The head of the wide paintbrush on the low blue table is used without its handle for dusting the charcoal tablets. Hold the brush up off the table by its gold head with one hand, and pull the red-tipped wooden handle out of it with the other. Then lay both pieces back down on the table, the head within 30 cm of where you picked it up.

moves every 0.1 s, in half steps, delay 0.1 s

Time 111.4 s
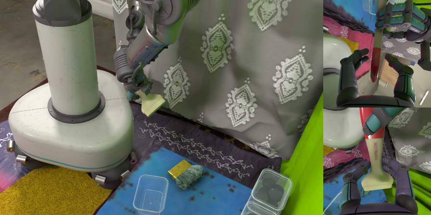C542 R492645432515585550568455557016t500485595i508512596m492513596e505561394 L482642441485550415490414451027t500520596i508481597m492481597e475600527

R498518480499494497500 L505486523
R502530475491474495500 L509472543
R509542473483454493500 L511458562
R512552470478440489500 L513454569
R513558466475432486500 L513456565
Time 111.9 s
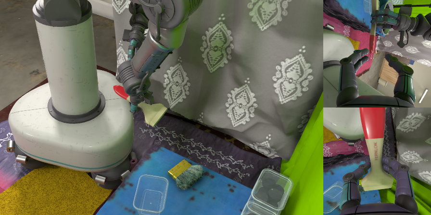C542 R493654425506590544543458580016t500485595i508512596m492513596e507564398 L485632455485550415490414451028t500520596i508481597m492481597e475593541

R513560464475430486500 L509466549
R513560464475430488500 L505480531
R512560464475430488500 L501492515
R513560464475428488500
R513558466473428487500
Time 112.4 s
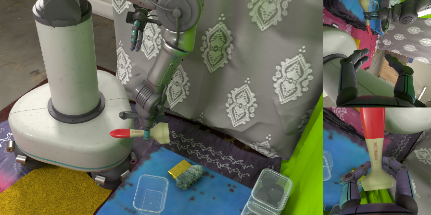C542 R496669415495597523483476596016t500485595i508512596m492513596e511574411 L485627462485550415490414451028t500520596i508481597m492481597e472589548

R513560466475432486500
R512560468477438486500
R509558473480446489500
R504552487487468494500
R501542496
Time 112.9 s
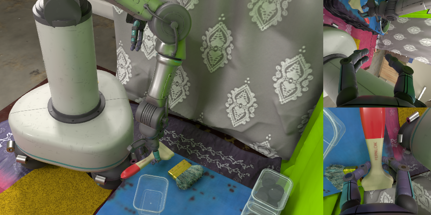C542 R499686406500600500430500571016t500485595i508512596m492513596e505593427 L485627462485550415490414451028t500520596i508481597m492481597e472589548

R500532500
R501522498
R500512500
hold
L503502505
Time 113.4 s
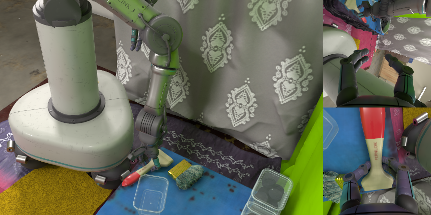C542 R499691406500600500430500571016t500485595i508512596m492513596e502597425 L485627462485550415490414451028t500520596i508481597m492481597e472589548

hold
Rt500508498i500494498m500492498 L503504503t500502500i500498500m500499500
Rt500503499i500498499m500497499 L504512499t500505500i500495500m500495500
R502500501t500499500i500501500m500501500 L503522490t500509500i500492500m500492500
L502534475t500511500i500489500m500489500
Ri500501500m500501500 L504544468t500512500i500488500m500488500
R500494500t500499500i500501500m500501500 L505538472t500512500i500488500m500488500
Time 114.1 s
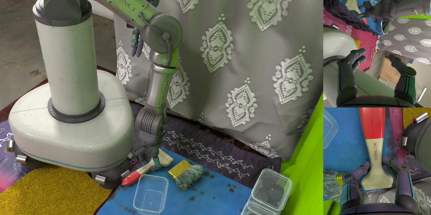C542 R499691407500600500430500571019t500483596i508513597m492515597e502597426 L486631459485550415490414451042t500527596i508474597m492474597e473592544

R500482500t500497500i500503500m500503500 L502526482t500512500i500488500m500488500
R502460501t500493500i500509500m500507500 L501514492t500512500i500488500m500488500
R500438500t500490500i500512500m500510500 Lt500512500i500488500m500488500
R492420504t500488500i500513500m500512500 L500504500i500491500
R488410505t500488500i500513500m500512500
